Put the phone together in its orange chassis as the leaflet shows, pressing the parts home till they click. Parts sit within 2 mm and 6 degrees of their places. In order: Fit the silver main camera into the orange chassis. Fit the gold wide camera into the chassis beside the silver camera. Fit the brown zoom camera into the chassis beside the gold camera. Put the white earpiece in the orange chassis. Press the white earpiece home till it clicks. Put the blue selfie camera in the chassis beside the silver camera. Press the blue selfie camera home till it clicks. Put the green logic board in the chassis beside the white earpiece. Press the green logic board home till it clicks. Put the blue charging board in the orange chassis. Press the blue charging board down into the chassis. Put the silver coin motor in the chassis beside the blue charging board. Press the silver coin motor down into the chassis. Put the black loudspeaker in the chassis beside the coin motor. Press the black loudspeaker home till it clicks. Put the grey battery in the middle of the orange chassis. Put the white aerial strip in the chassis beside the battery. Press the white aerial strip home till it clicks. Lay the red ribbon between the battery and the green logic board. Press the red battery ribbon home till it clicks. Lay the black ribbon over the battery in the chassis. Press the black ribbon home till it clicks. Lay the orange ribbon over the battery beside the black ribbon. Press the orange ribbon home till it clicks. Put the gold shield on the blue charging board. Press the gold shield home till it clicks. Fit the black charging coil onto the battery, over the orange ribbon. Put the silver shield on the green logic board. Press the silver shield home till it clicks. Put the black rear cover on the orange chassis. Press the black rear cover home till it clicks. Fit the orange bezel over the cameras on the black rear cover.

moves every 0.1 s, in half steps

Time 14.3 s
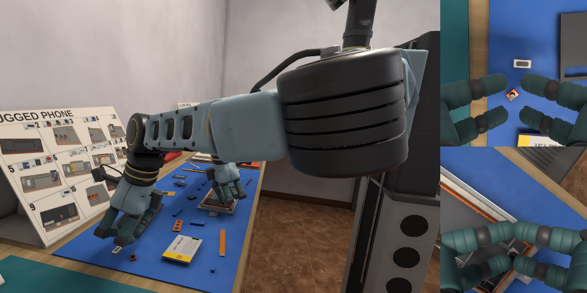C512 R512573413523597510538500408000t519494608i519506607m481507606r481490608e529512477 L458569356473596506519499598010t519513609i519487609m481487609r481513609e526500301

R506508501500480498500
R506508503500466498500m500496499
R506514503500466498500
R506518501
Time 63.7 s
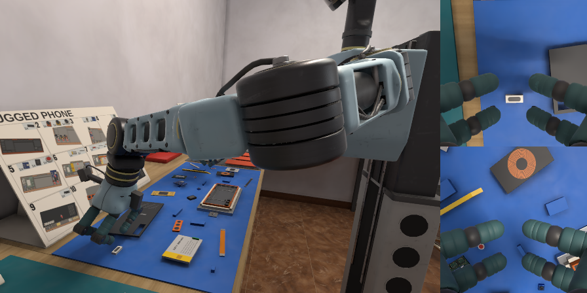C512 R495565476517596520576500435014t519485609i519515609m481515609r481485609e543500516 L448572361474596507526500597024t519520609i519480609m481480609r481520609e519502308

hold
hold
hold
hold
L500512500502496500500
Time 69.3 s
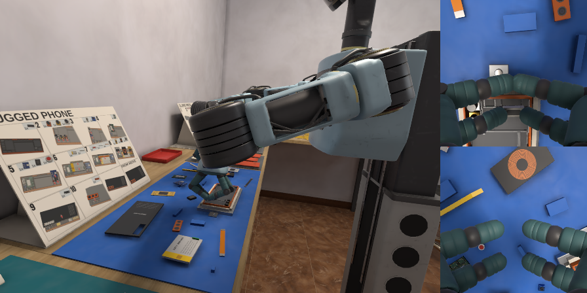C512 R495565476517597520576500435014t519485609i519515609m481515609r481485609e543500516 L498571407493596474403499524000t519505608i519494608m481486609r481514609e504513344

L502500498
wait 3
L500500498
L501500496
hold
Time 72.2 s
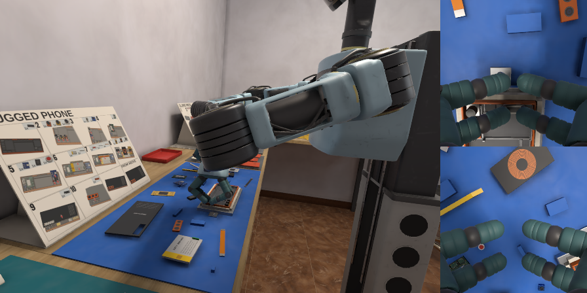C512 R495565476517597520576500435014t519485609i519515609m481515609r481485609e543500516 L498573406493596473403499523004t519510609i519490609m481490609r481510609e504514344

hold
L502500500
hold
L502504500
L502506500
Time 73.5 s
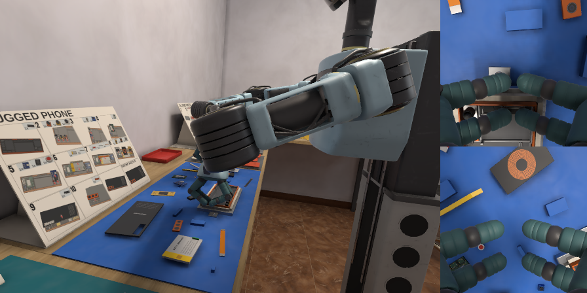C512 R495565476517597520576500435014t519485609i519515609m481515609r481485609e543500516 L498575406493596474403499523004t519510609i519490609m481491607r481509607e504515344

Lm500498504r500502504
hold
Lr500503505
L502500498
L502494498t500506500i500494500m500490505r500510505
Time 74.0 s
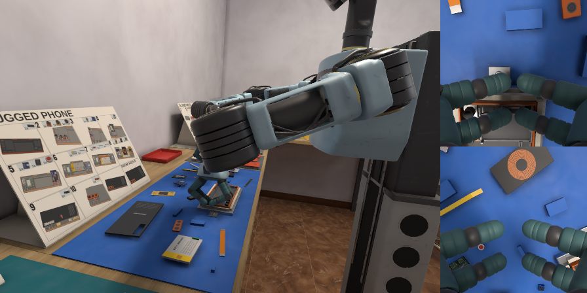C512 R495565476517597520576500435014t519485609i519515609m481515609r481485609e543500516 L498575406493596474403499523004t519510609i519490609m481491608r481509608e504515344

L502492498t500510500i500490500m500484504r500516504
L502492498m500482503r500518503
L502494498m500486501r500513501
L500494500m500496499r500509500
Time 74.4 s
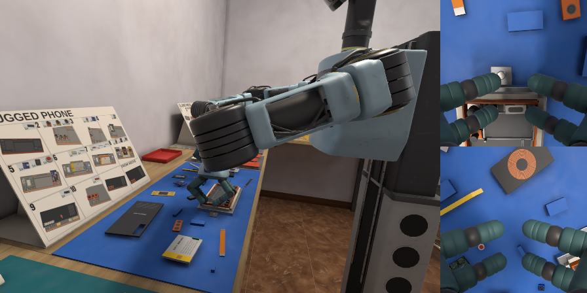C512 R495565476517597520576500435014t519485609i519515609m481515609r481485609e543500516 L499574406493596473403499523023t519520609i519481609m481475611r481521610e504514344

Lm500503498r500506500
Lm500505498
Lm500505499r500502501
Lm500503499r500501501
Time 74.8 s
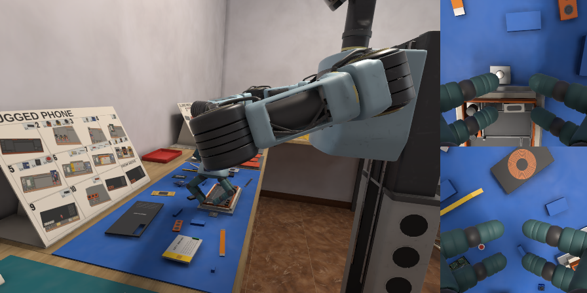C512 R495565476517597520576500435014t519485609i519515609m481515609r481485609e543500516 L498573406493596473403499523024t519520609i519480609m481478610r481525609e504514344

Lr500500501
Lr500499501
Lt500495500i500505500m500506500r500496500
L501500494m500510500r500489500
L502500490t500495500i500505500m500505500r500488500
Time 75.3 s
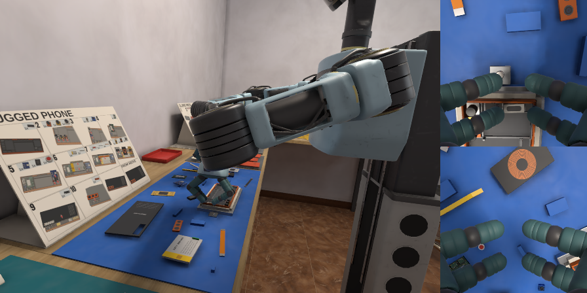C512 R495565476517597520576500435014t519485609i519515609m481515609r481485609e543500516 L498573406493596473403499523016t519516609i519484609m481485609r481519610e504514344

L500498488t500495500i500505500m500505500r500489500
L500498488t500495500i500505500m500503500r500494500
L500502492t500499500i500502499m500503499r500499499
L499504494t500497498i500505497m500506497r500496497
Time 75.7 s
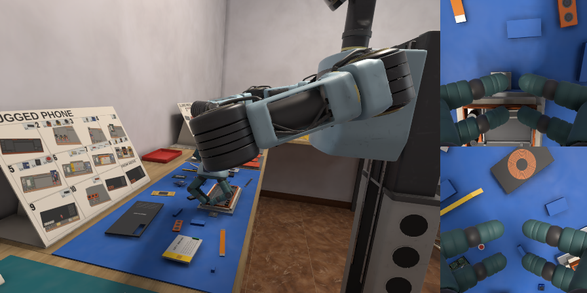C512 R495565476517597520576500435014t519485609i519515609m481515609r481485609e543500516 L498574405493596473403499523008t519512609i519488609m481489609r481512609e504514343

Lt500499499i500502499m500501499r500498499
L502502498t500497498i500504498m500503498r500495498
L502502502t500497498i500505497m500504497r500495497
L503502507t500500501i500499501m500499501r500501501
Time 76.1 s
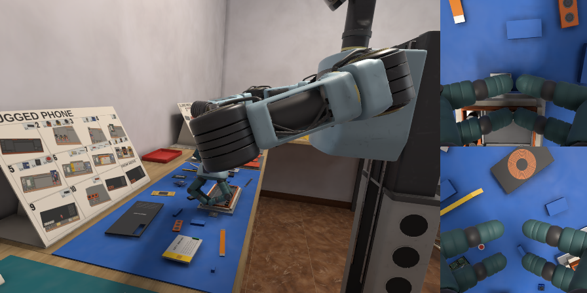C512 R495565476517597520576500435014t519485609i519515609m481515609r481485609e543500516 L498574405493596473403499523000t519509607i519492606m481492606r481507607e504514343

L502504509i500498502m500498502
L502506509
L502504509
L503504507r500502502
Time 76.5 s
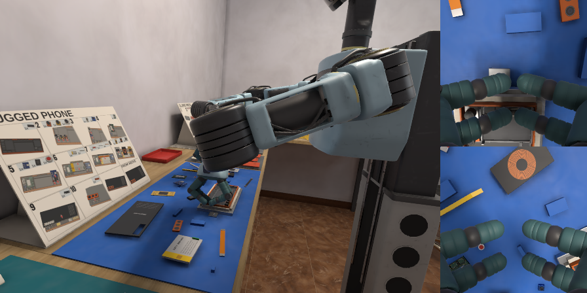C512 R495565476517597520576500435014t519485609i519515609m481515609r481485609e543500516 L498575406493596473403499523004t519510609i519490609m481491608r481509608e504515344

L502508502m500498502
L502510500r500503502
L500510498
Lm500498503
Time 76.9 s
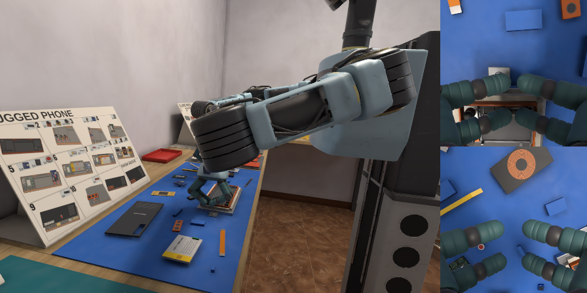C512 R495565476517597520576500435014t519485609i519515609m481515609r481485609e543500516 L498575406493596474403499523004t519510609i519490609m481491607r481509607e504515344

L500508498m500497503r500503503
Lm500497504
Lr500504504
Lm500496505
R498498498 L500506498
R497492485 L500496498r500504505
R492486468 L499484496498502500500t500506500i500493500m500488505r500512505
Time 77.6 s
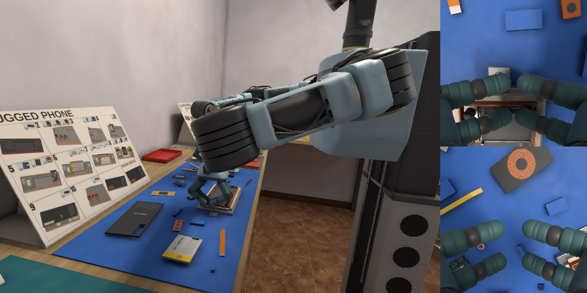C512 R495565475517597520576500435014t519485609i519515609m481515609r481485609e543500515 L498575406493596474403499523004t519510609i519490609m481491608r481510608e504515344

R485488440 L491468484498508500500t500508500i500492500m500485505r500515504
R479496417 L479454470498516500500m500485503r500515502
R478512402 L460444443500524500500m500493500r500507500
R479530400 L440444419500534500500m500501498r500498498
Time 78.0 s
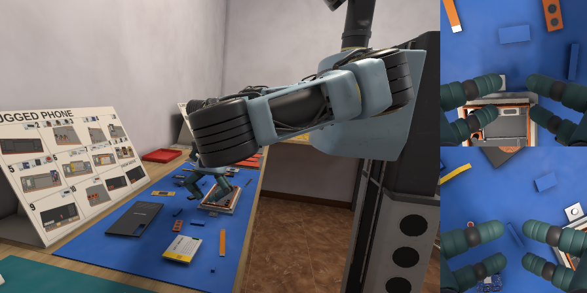C512 R492564465517596520576500435014t519485609i519515609m481515609r481485609e537500508 L495569403491596474405499530019t519518609i519482609m481476612r481524612e504511340

R481540419502498502500 L424452398500540500500m500505497
R487542440 L414462386498544500500r500495498
R494532466 L407472380498546502500
L407482378498546502500
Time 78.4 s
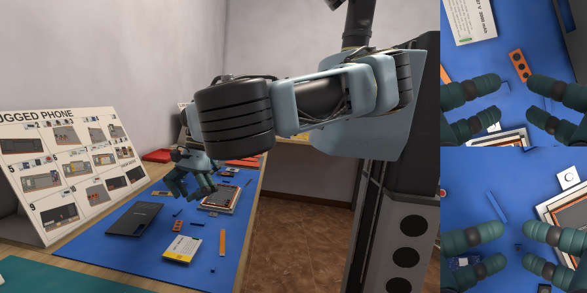C512 R490570454517596521576501435014t519485609i519515609m481515609r481485609e532504498 L482563386486596477414500550020t519518609i519482609m481481609r481519610e508504324

L411494383498546502500
L419504391498542502500
L432514407500536502500
L447518427500530502500
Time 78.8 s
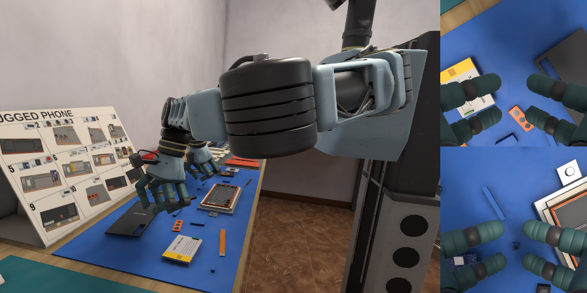C512 R490571453516596521576501435014t519485609i519515609m481515609r481485609e532504498 L469563369481596480427500569020t519518609i519482609m481481609r481519609e515501312

L466516453
hold
hold
hold
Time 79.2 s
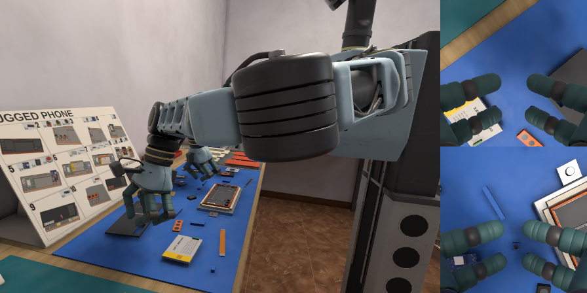C512 R490571453516596521576501435014t519485609i519515609m481515609r481485609e532504498 L465565363479596482433500575020t519518609i519482609m481481609r481519609e517500309

hold
L502498500
R502502500500502500500
R505514497498512500500
R507526495498522500500
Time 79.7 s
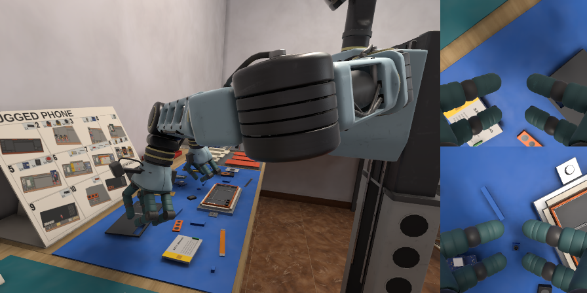C512 R490572453517596520574501433014t519485609i519515609m481515609r481485609e532505497 L465565362479596482433499575020t519518609i519482609m481481609r481519609e517500309

R507536493498524500500
R505538495500518500500
R505532497500510500500
R504522499
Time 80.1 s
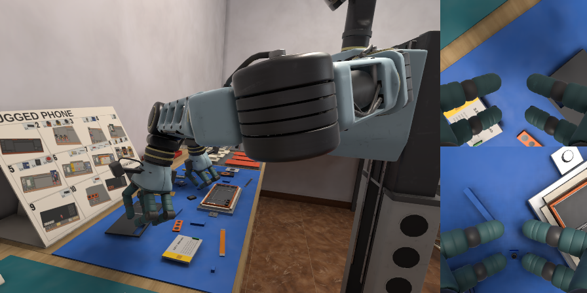C512 R490578452519596518568500426014t519485609i519515609m481515609r481485609e532508496 L465565362479596482433499575020t519518609i519482609m481481609r481519609e517500309

R502512500
hold
R502502502
Rt500505500i500495500m500495500r500505500
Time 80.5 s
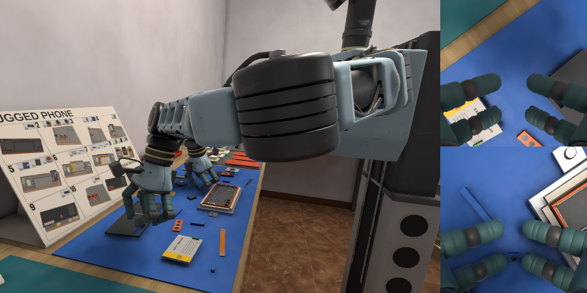C512 R490579452519596518567500426014t519485609i519515609m481515609r481485609e532508496 L465565362479596482433499575020t519518609i519482609m481481609r481519609e517500309

hold
Rt500505500i500495500m500495500r500505500
Rt500505500i500495500m500495500r500505500
Rt500505500i500495500m500495500r500505500
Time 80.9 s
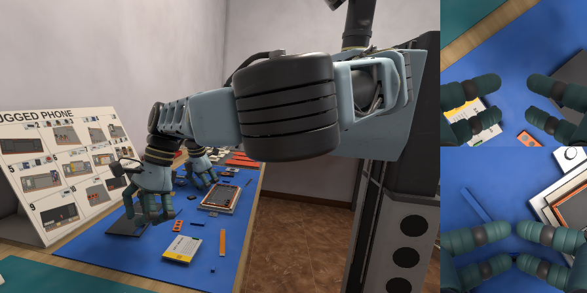C512 R490579452519596518567500426002t519491609i519509609m481510609r481491609e532508496 L465565362479596482433499575020t519518609i519482609m481481609r481519609e517500309

Rt500505500i500495500m500495500r500505500
R502498500t500500499i500499499m500499499r500501499
R504494501t500500498i500498497m500497497r500503497
R504488501t500501498i500497496m500496496r500504496
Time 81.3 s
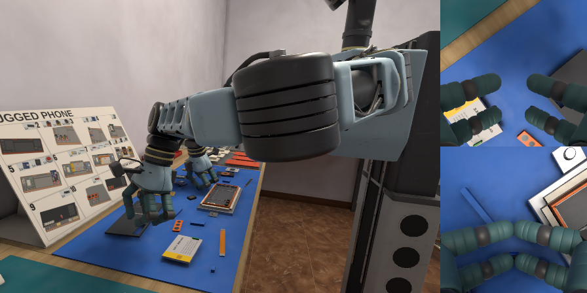C512 R490579452519596518567500426000t519493609i519507609m481509609r481492610e532508496 L465565362479596482433499575020t519518609i519482609m481481609r481519609e517500309

R502478500t500503499i500496497m500495497r500505497
R502470500t500503499i500496498m500495497r500506497
R502464500i500496498m500494496r500506496
R502466500t500503498i500495497r500507495
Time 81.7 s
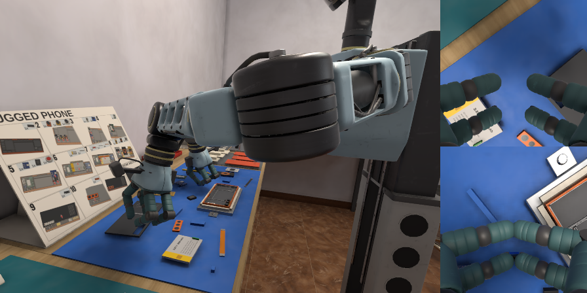C512 R490574452519596518567500426000t519494608i519506608m481509609r481492610e532507497 L465565362479596482433499575020t519518609i519482609m481481609r481519609e517500309

R502474500m500493495
hold
hold
hold
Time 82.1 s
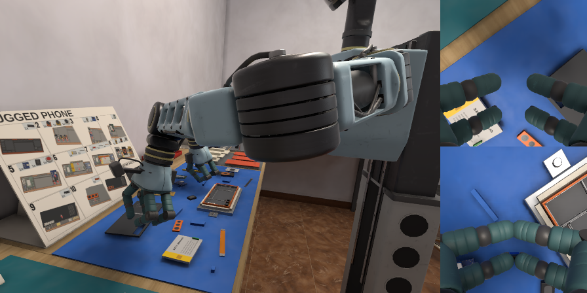C512 R490572452519596518567500426000t519494608i519506608m481509609r481492610e532505497 L465565362479596482433499575020t519518609i519482609m481481609r481519609e517500309

hold
R509488485500492500500
R517478467500482500500
R529472436500468500500
R537474412500458500500
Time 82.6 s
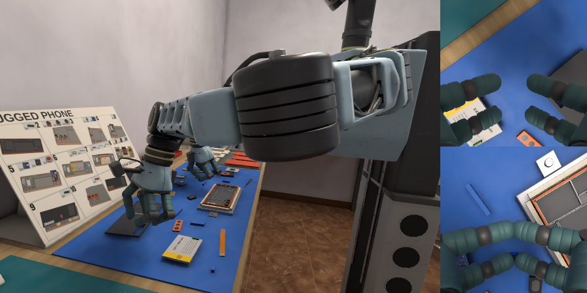C512 R492569448518596519573500432000t519494608i519506608m481509609r481492610e531504495 L465565362479596482433500575020t519518609i519482609m481481609r481519609e517500309

R548482391500450500500
R552490380498446500500
R551500382498446500500
R550508389498450500500
